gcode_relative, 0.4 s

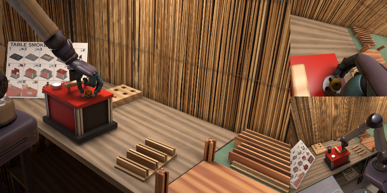R 496 -31 189, 0 0 -100, 43 -91 0, 39, tips 15 20 124, 23 73 125, 6 74 125, -10 41 65, -22 39 59. Base. Camera -473 -705 654, 84 37 -39, 41 -91 2

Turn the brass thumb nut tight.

G91 G1 X0.4 Y1.0 Z0.1 A0.1 B0.3 C44.8 S38.9
M100 (little) 0.7 -0.1 1.2
